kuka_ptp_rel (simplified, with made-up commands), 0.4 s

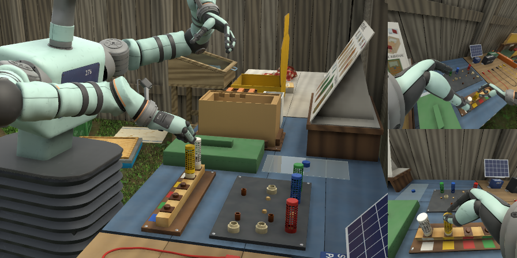R joints 83 79 -70 136 56 -62 144, 500 -116 980, 20 65 -73, 96 -28 2, 2, tips 13 28 104, 14 48 105, 5 36 62. L joints 86 71 -31 116 116 -80 113, 481 87 1185, -9 -78 -62, -99 2 13, 81, tips 13 10 103, 18 -89 104, 3 -89 105. Torso joints 187. Base. Camera 926 -1178 1351, -35 89 -29, 93 36 0

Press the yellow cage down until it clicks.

R: PTP_REL {A1 -2.47, A2 -1.18, A3 -0.34, A4 -0.64, A5 -3.33, A6 0.44, A7 0.58}
R: GRIP(0.7)
R: SET_thumb({thumb_x 0.1, thumb_y 1.1, thumb_z 0.1})
R: SET_index({index_x 0.0, index_y -1.8, index_z 0.0})
R: SET_middle({middle_x 0.5, middle_y 0.5, middle_z -1.1})
L: PTP_REL {A1 0.03, A2 -0.26, A3 -0.15, A4 -0.38, A5 -0.08, A6 -0.06, A7 -0.20}
